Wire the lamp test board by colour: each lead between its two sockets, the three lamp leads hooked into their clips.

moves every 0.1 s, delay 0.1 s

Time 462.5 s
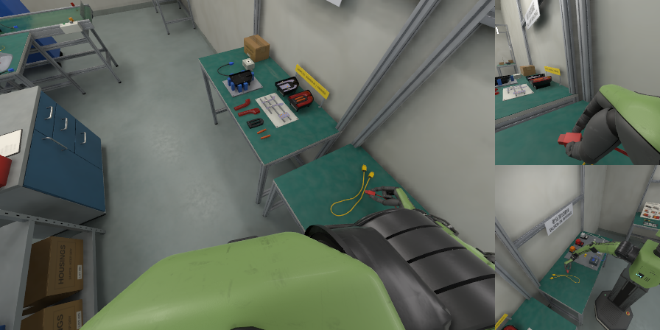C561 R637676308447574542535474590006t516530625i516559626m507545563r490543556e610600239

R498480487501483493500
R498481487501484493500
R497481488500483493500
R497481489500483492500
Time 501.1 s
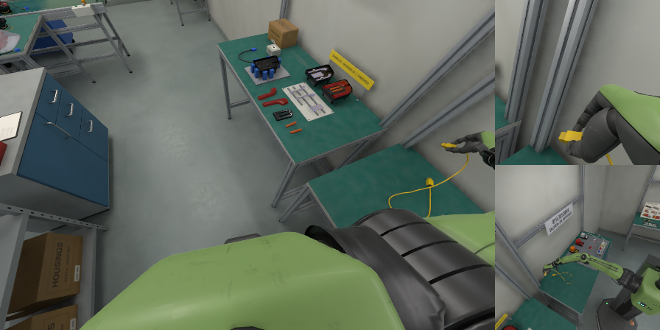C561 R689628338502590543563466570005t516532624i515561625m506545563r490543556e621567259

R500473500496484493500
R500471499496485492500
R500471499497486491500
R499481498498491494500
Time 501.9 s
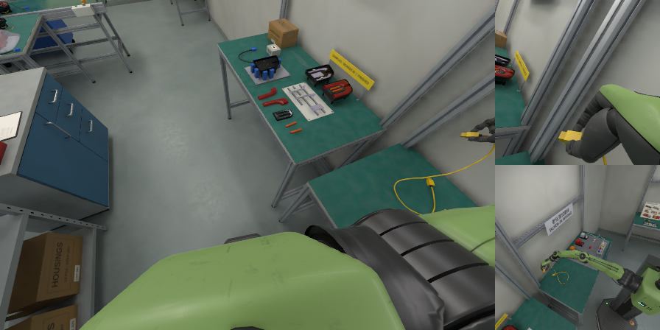C561 R690614338505593537535464586005t517532624i515561625m506545563r490543556e621561263

hold
hold
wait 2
R499500499500499500500
R499504499e500506500
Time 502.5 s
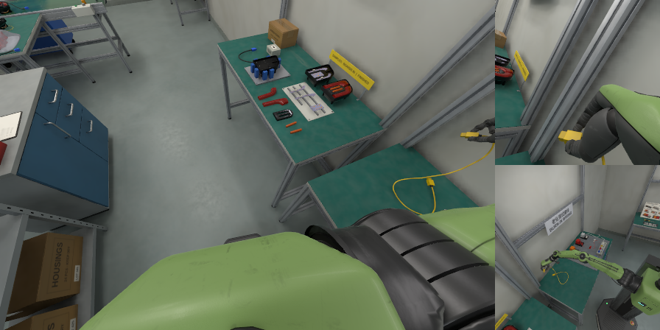C561 R690614338504593537536464586005t517532624i515561625m506545563r490543556e621561263

R500512500500500500500e500513500
R500521500t499508498e500521500
R500526501e500524499
R500527500e500525499
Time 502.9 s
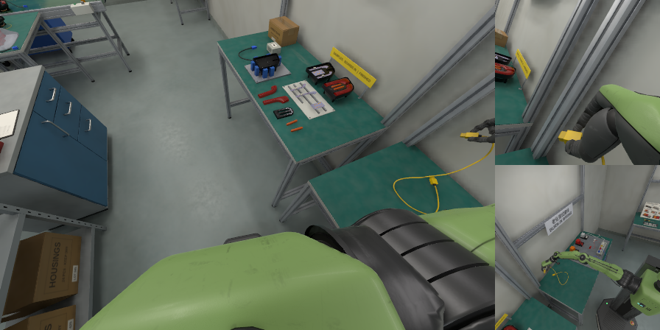C561 R690614338504593537535464586005t517532624i515561625m506545563r490543556e621563262

R500526500e500525499
R500523500e500524500
R500518500e500521501
R500510501e500514502
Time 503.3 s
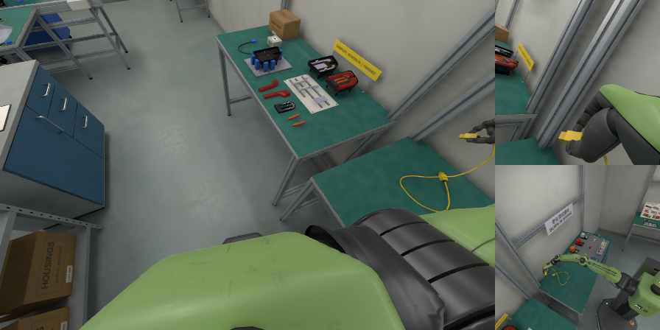C561 R690615338504593537536464586005t516532624i515561625m506545563r490543556e621563262

hold
hold
hold
hold
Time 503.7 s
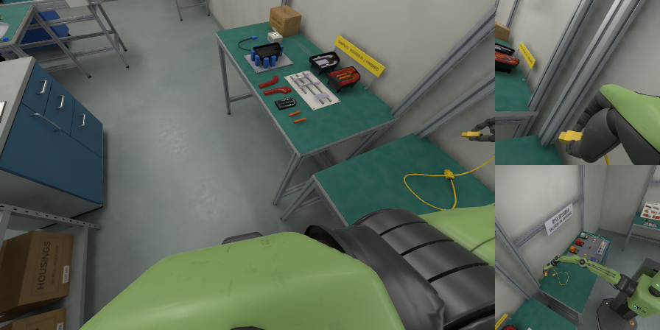C561 R690613338504593537535464586005t516532624i515561625m506545563r490543556e621561263

hold
B497500500
B488500498
B476500497
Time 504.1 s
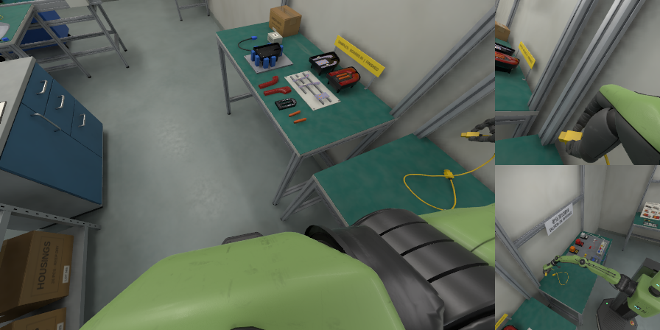C561 R690613338504593537535464586005t516532624i515561625m506545563r490543556e621561261

B464500495
B454500493
B445501491
B438501491
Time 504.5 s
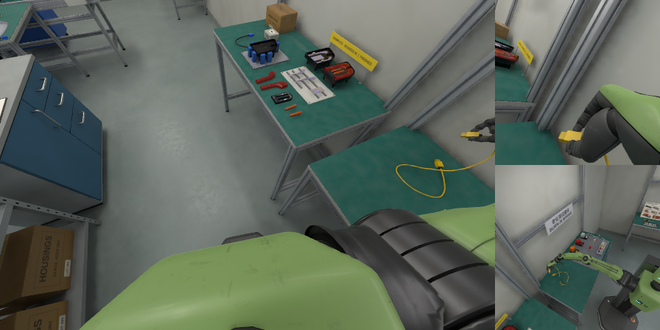C561 R690613338504593537535464586005t516532624i515561625m506545563r490543556e622561259

B433501491
B430500492
B429501491
B432501490
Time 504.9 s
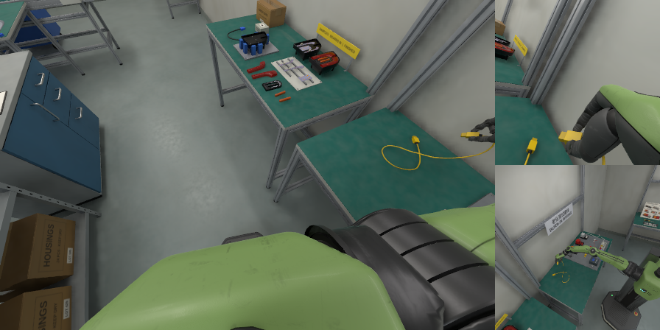C561 R690613338504593537535464586005t516532624i515561625m506545563r490543556e622561259

B437501490
B443500493
B451500495
R499500501 B462500495
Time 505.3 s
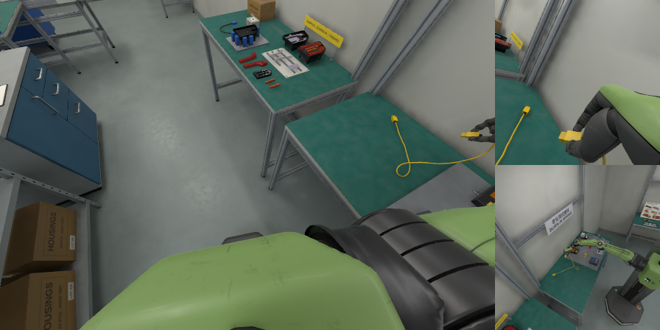C561 R690613338504593537535464586005t516532624i515561625m506545563r490543556e621561261

B473500495
B485500497
hold
hold
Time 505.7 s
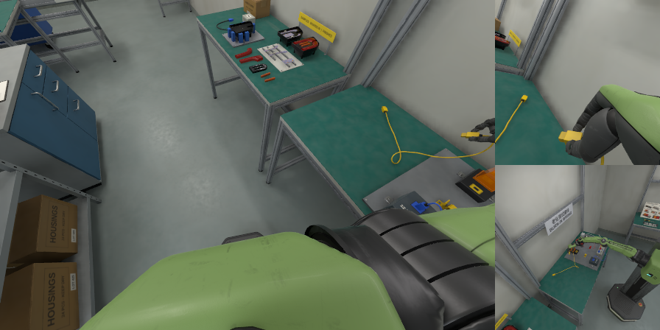C561 R690613338504593537535464586005t516532624i515561625m506545563r490543556e621561263

hold
hold
hold
hold
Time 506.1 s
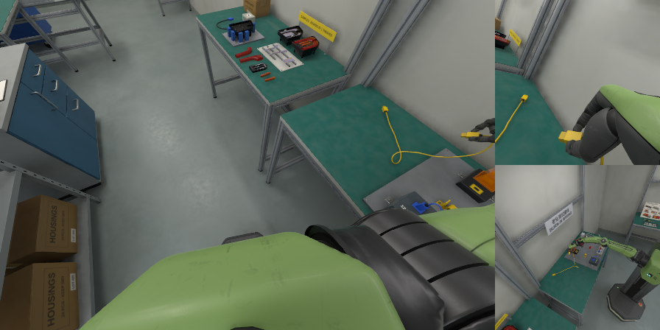C561 R690613338504593537535464586005t516532624i515561625m506545563r490543556e621561263

hold
hold
R504499492498496495500
R507499484497492489500
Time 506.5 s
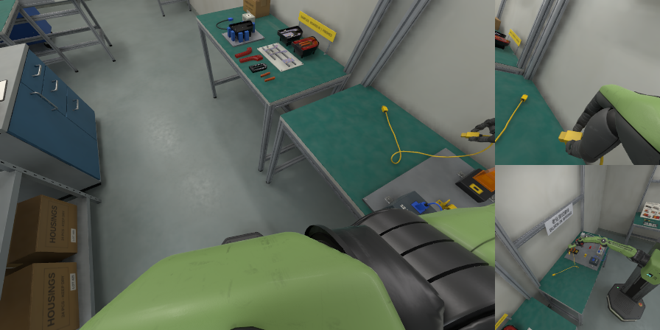C561 R690613338504593537535464587005t516532624i515561625m506545563r490543556e621561263

R509499480496489486500
R509499480496489486500
R509500480496489487500
R508500480496489487500
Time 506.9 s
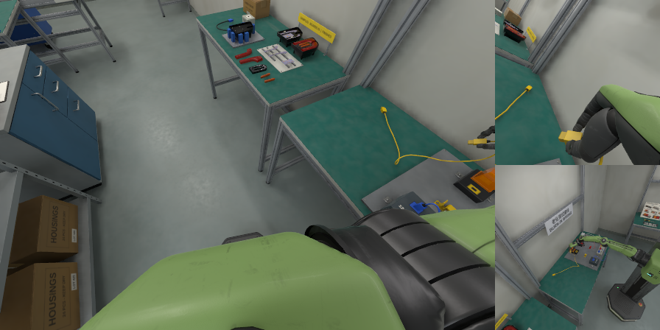C561 R694614330517593533515464592005t516532624i515561625m506545563r490543556e621564261

R508500480496489486500
R507499480496489486500
R506500479496490486500
R506501479497490486500
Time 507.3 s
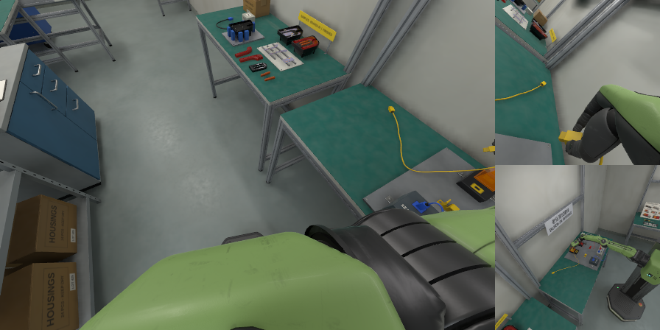C561 R698612321530590532493468595005t516532624i515561625m506545563r490543556e621565261

R506503479497490486500
R505504480496490486500
R505505481496490486500
R503507481496490486500
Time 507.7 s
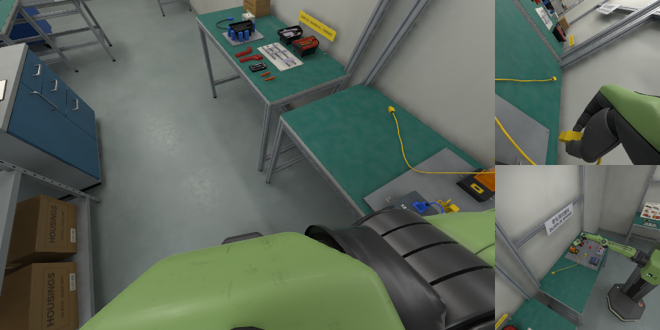C561 R701613313542584533474476594005t516532624i515561625m506545563r490543556e621567259

R502512484497490486500
R500517488497490486500
R499524491498490486500
R498528493498491487500
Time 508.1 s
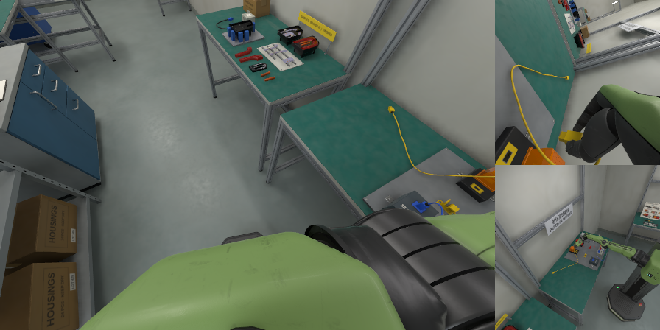C561 R702620307553576537457487589005t516532624i515561625m506545563r490543556e621572257

R497530496498494489500
R498523500499496491500
R498515500
hold
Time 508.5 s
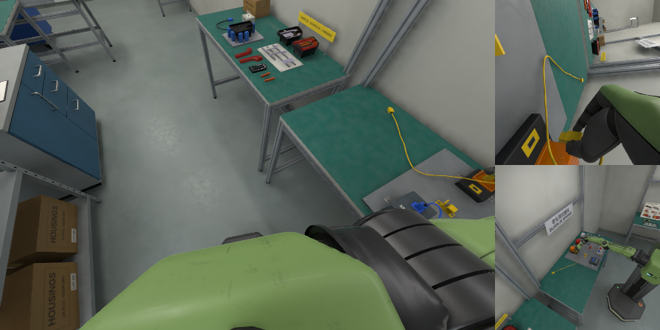C561 R702631306561568540448496586005t516532624i515561625m506545563r490543556e620577254

hold
hold
hold
R501495489501500500500
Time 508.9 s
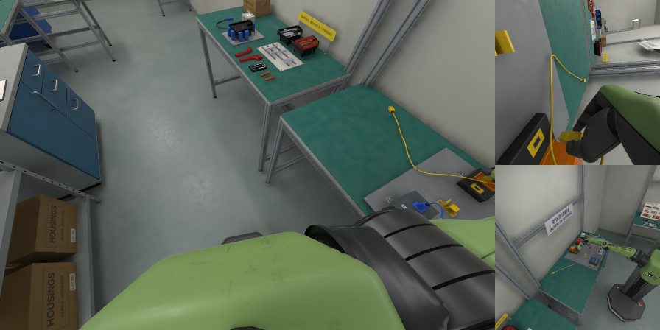C561 R702630306561568540448496586005t516532624i515561625m506545563r490543556e620576255

R502491481503500500500
R502492484
hold
R499499499
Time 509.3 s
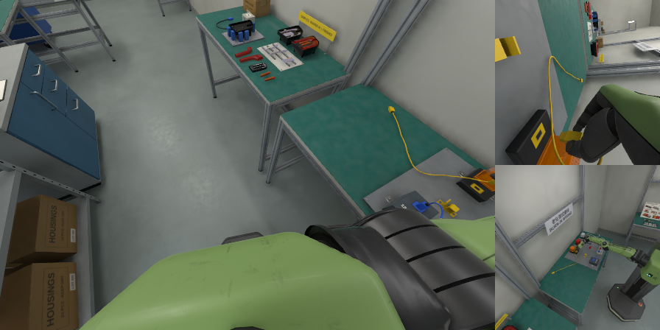C561 R703627301561567542448493585005t516532624i515561625m506545563r490543556e620577255

hold
hold
R500500500
R499505500
R499512500e500510499
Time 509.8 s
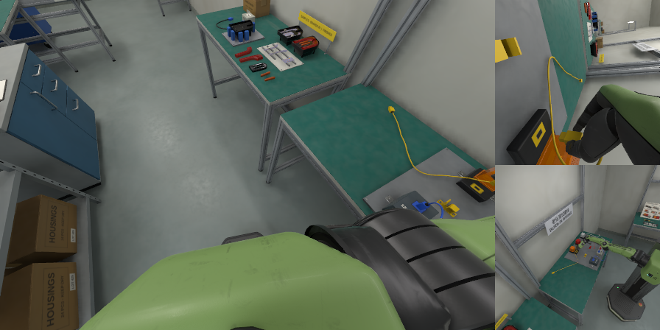C561 R703627301561567542448493585005t516532624i515561625m506545563r490543556e620578255

R499519500e500518499
R500521501e500521500
R501515501e501517501
R500506500
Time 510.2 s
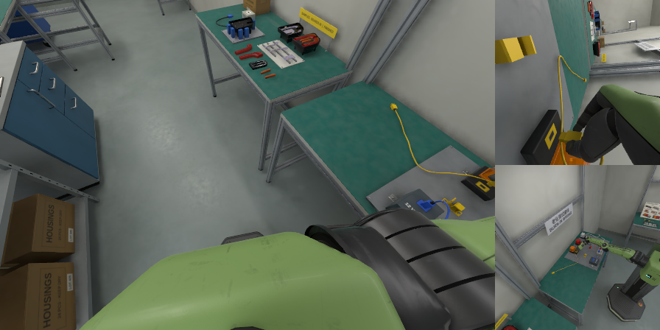C561 R702629301561567542448493585005t516532624i515561625m506545563r490543556e619579255

hold
hold
hold
hold
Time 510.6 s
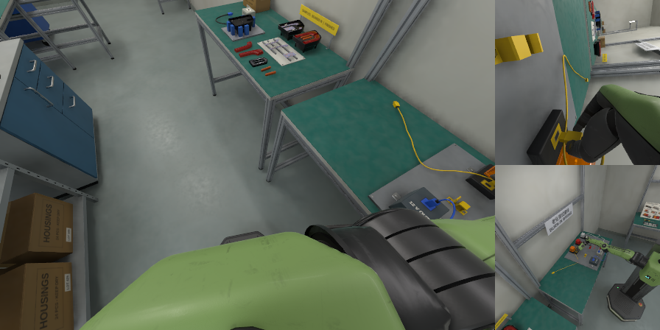C561 R703628300561567542448493585005t516532624i515561625m506545563r490543556e620578255

R500502501
R499504502
R499505501
R500504500500501500500
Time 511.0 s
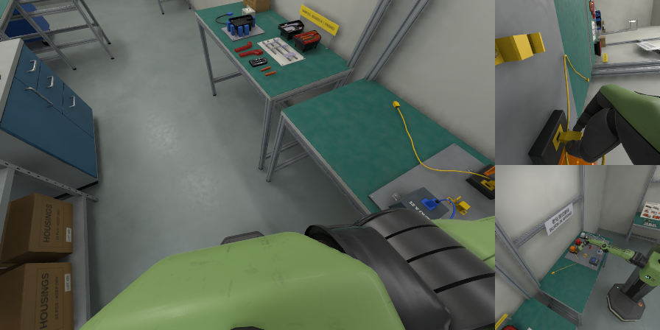C561 R702629301561567542448493585005t516532624i515561625m506545563r490543556e619578254

R500503500
R500504500i501490497
R500505500t501510497i502488496
R500505500t501512496i502486495
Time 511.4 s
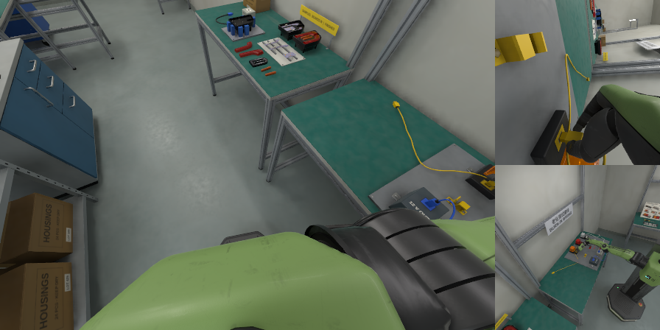C561 R703630301562567541449494586005t515533624i515561625m506545563r490543556e620579255

Rt502514496i503484495
Rt503516495i503483494
Rt503518494i503482493
hold
hold
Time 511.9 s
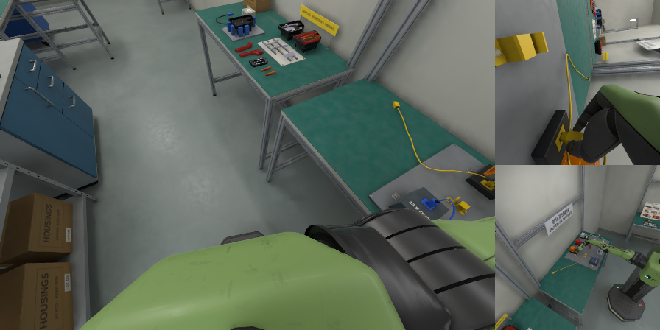C561 R703630301562567541449494586004t515533624i516560625m506545563r490543556e620579255

R500502500
R500500500
R500500499
R500501498
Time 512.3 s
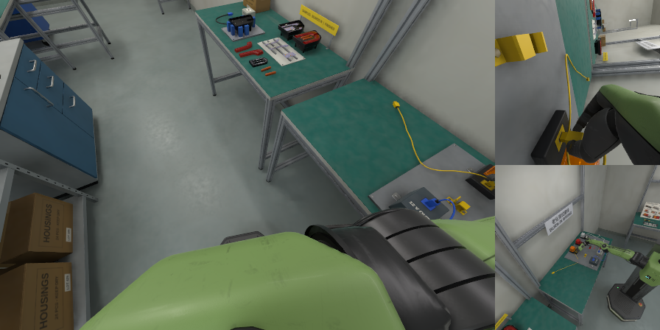C561 R703630301561567542449493586005t516533624i516560625m506545563r490543556e619578254

R500501498
R501500498
R501501499t502512497i502487496m500500499
R500501500t501507498i501492498
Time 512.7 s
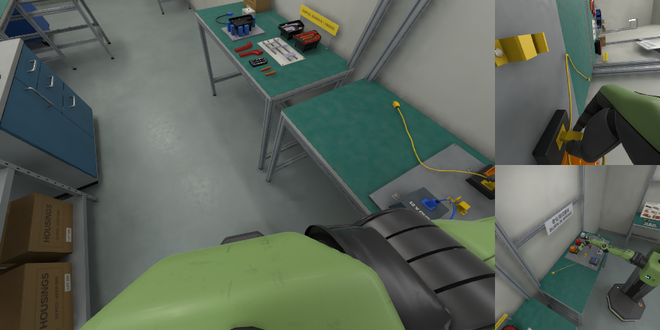C561 R703630300561567541449493586005t516533624i516560625m506545563r490543556e619579254

R499502500
R499503500t501510497i501490497
Rt501509498i501491497
Rt502511497i502489496
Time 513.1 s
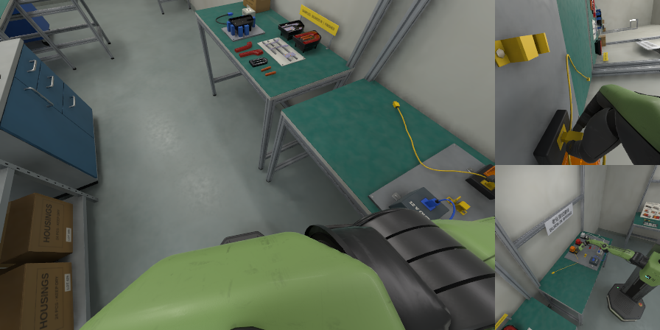C561 R703630300561567542449493586005t516532624i515561625m506545562r490543556e620579254

Rt502513496i502487495
Rt502515496i502485495
Rt503519493i503481493m500500501
R501502501t504526490i505474489
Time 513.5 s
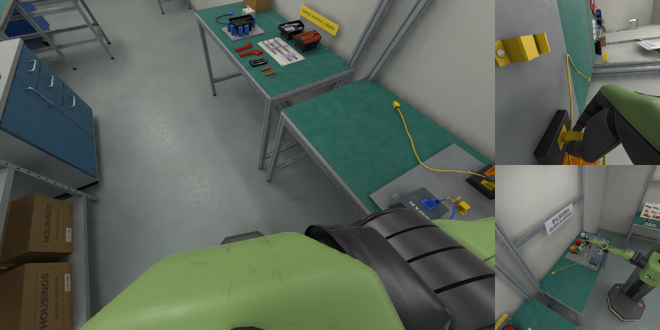C561 R703630300561567541449493586005t516533624i516560625m506545562r490543556e620579254

R501503501499501500500t504527489i505473488
R501503500
hold
R500504499
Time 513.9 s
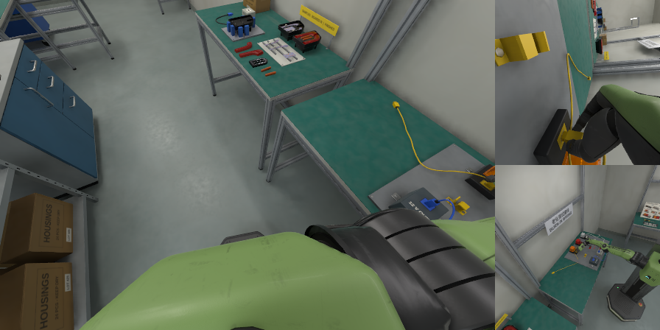C561 R703631300562567541450494586004t516534624i516560625m506545563r490543556e620579254

R500504500500500500500
R501504500
R501504500
R501505500
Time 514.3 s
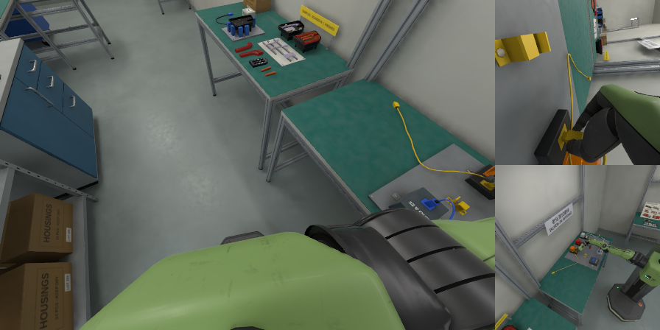C561 R703631300562567541450494586004t516534624i516560625m506545563r490543556e620579254

R501505500500500500500
hold
hold
R502506499499501500500
R503507499
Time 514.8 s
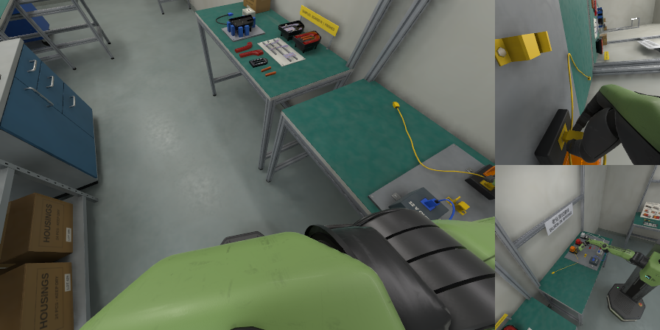C561 R703631301563567541450494586004t516534624i516560625m506545563r490543556e620579254

R502507499
R501506499500501500500
hold
hold
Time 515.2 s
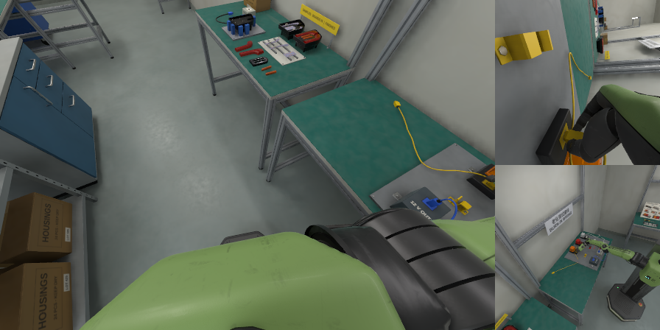C561 R704631300563566540450495587004t516534624i516561625m506545563r490543556e620579254

R501504499t503519493i503479492
R501503500500499501500t501507498i501493498
R501501500t500499500i500501500
R500499501t500498500i500502500
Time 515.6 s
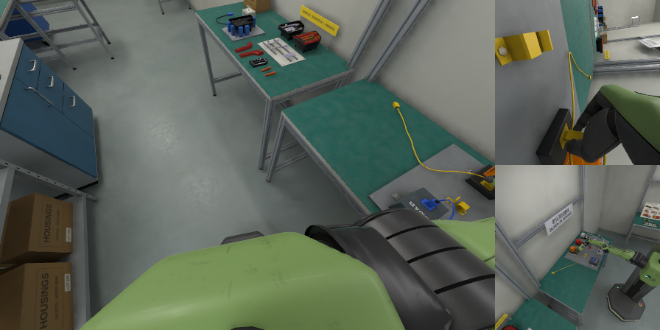C561 R703630300562567541450494586005t515534624i515562625m506545563r490543556e620579254

R501489503500499501500t500496500i500502500
R500481504500498501500t500497500i500502500
R500484503
Ri500501500
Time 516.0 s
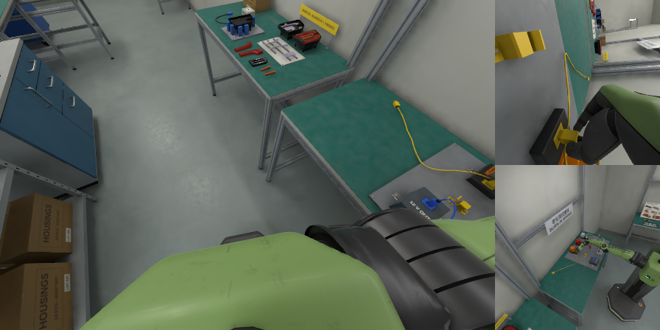C561 R703626301561567542448493585010t516530624i515565626m506545563r490543556e620576255

Rt500499500m500499503r500499503
Rm500500504r500498506
Rt499503501i500495500m500499511r500497510
R500499499
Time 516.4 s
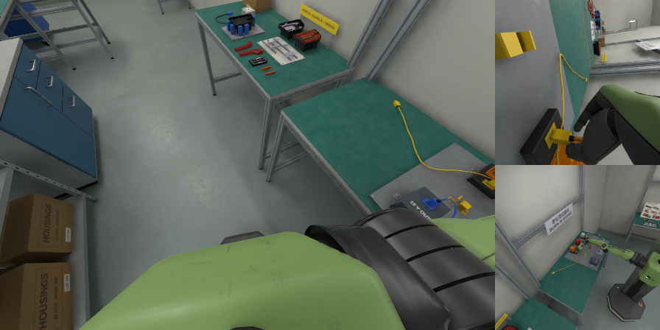C561 R703625302561568542448493585010t516529624i515565626m506544565r490542559e620576255

Rt499504500i500494500
R500500499t500504500
Rt501508498i501492498m500500499r500500499
Rt500503500i500498500m499500500r500501500
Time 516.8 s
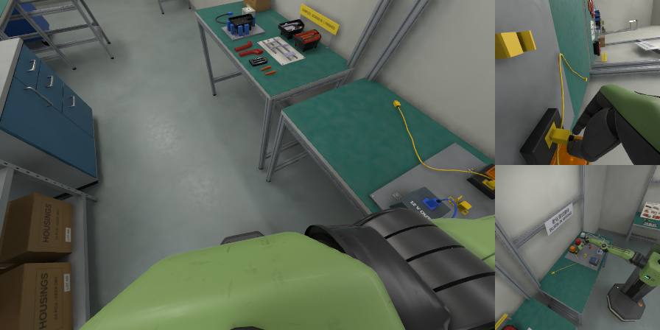C561 R703625301561567542448494585002t515534625i516559626m506543574r490540566e620576255

R500502500t501507498i501492498m500500499r500500499
R500505499500501500500t501512496i502488496m500500497r500500497
R500508499500501499500t501506498i501493498r500500497
R500510499m500500497r500500497
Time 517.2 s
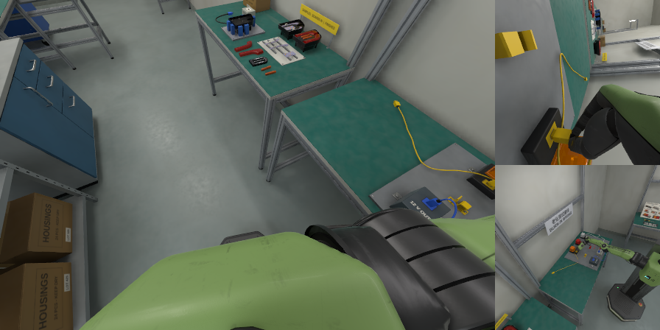C561 R704625301562567541449494586000t515539623i516554625m506543572r490540564e620577255

R500512499499502500500m500500497r500500497
Rt502503499i501495498m500500497
R501511498t502502500m500500497r500500497
Rt502501500i501496499m500500497r500501498
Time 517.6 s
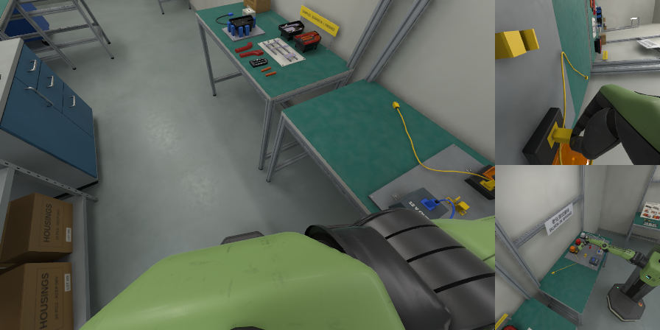C561 R704628302563566540450495587000t513540623i516555625m506544569r490540561e621578255

hold
Rr500501500
R502512499t502500500m500500501
R502514498499501500500t502499500i501496499r500500501
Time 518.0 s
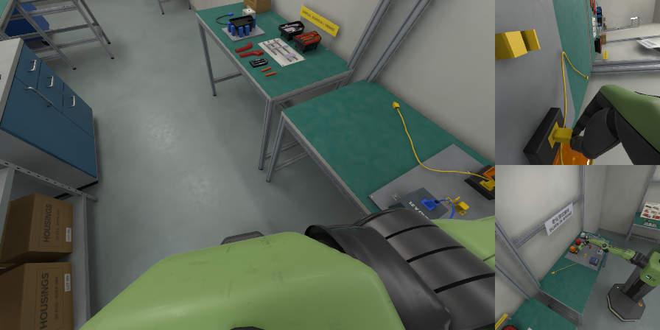C561 R704628301563566540450495587000t513540623i516556625m506544566r490541559e621578255

R502515498i500497499m500500502r500500502
Rt502499501m500500502
Ri500498500m500500502r500500502
Rt502500500i501496499m500500502
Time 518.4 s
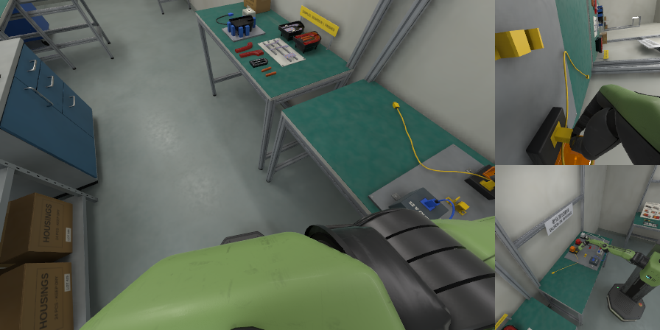C561 R705628301564566540451495587000t513540623i516556625m506544569r490541561e621578255

R502510499i501497499
R501506499500499502500t502496501i500501500m500500502r500500501
R500500499500498503500t501489501i499508500m500500502r500499503
R497495496500497503500t501485501i499513500m500499503r500499504
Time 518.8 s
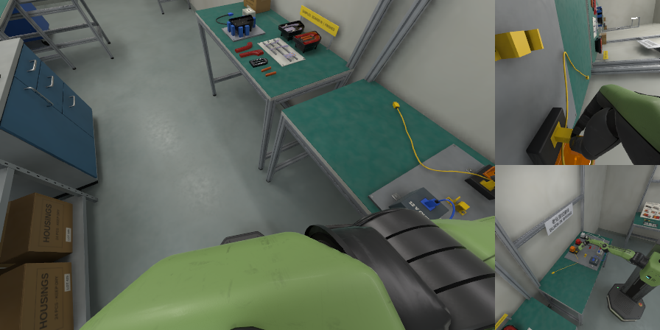C561 R704628301562567541450494586000t514537624i516557625m506544571r490541563e620578255

R493490494500495504500t501486501i499514500m500500502
R487484494499493506500t501492500i500511500m500500502
R483481495496491508500i500504500
R485481493491492509500
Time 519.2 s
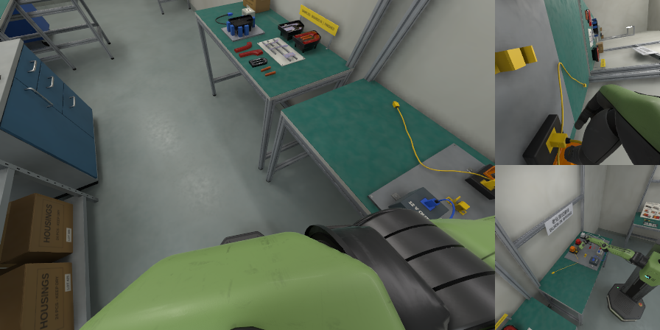C561 R699623299553572545443491581019t515524624i515571625m507543574r490540566e620575255

R489481490487494508500i500499500
R490480491485496508500
R491480493484497507500
R492482496483499506500t500501500
